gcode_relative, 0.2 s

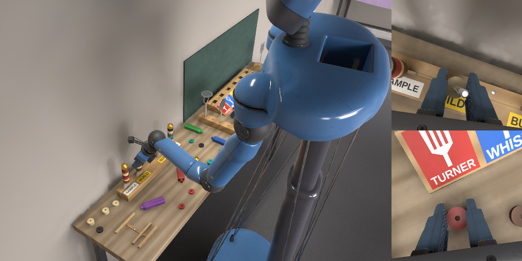R 332 -620 20, 44 -23 -87, -45 -89 0, 28. L 607 46 111, 50 -1 -86, -2 -100 0, 28. Base. Camera -54 1046 1296, 27 -72 -64, -93 -38 3

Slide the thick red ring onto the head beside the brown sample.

T1 G91 G1 X0.0 Y0.0 Z0.0 A0.0 B0.0 C0.0 S0.0
T2 G91 G1 X0.0 Y0.0 Z0.0 A0.0 B0.0 C0.0 S41.6
